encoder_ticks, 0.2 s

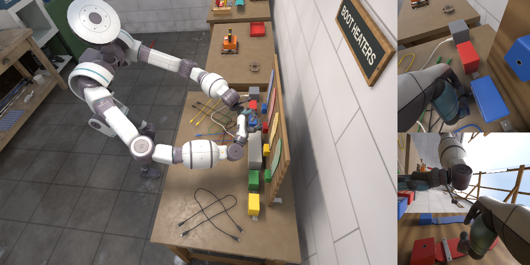R joints 94 43 -73 56 11 59 10, 977 -237 250, 82 57 -7, -44 70 56, 10, tips 24 37 133, 26 80 135, 9 54 92. L joints 92 3 -65 60 38 -97 147, 905 -90 27, 29 -39 -87, 2 -91 41, 0, tips 25 -43 134, 27 -69 136, 9 -56 78. Torso joints 443. Base. Camera 864 -1039 1127, -17 60 -78, 98 13 -11
3119,2533,1215,2687,2172,2718,2161,10,24,37,133,26,80,135,9,54,92,3096,2082,1307,2728,2480,939,3719,0,25,-43,134,27,-69,136,9,-56,78,443,0,0,2048

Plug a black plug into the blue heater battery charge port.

3119,2533,1215,2686,2172,2718,2161,10,24,37,133,26,80,135,9,54,92,3099,2078,1307,2716,2478,945,3715,1,26,-49,131,28,-63,133,9,-56,78,443,0,0,2048
